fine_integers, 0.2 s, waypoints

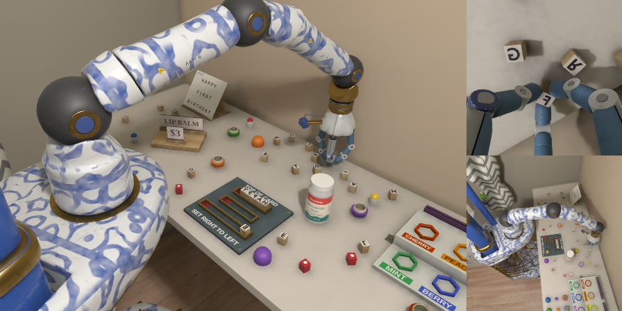R 563 -344 758, 0 0 -100, 100 -1 0, 13, tips 0 -13 145, 14 7 146, -14 6 146. Base. Camera -340 -463 1361, 75 34 -56, 42 -91 0
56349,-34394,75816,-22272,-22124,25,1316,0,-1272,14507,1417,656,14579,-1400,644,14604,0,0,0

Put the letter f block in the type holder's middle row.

55223,-33944,78187,-22752,-21636,24,18,0,-1047,14393,765,452,14313,-684,387,14314,17,8,0
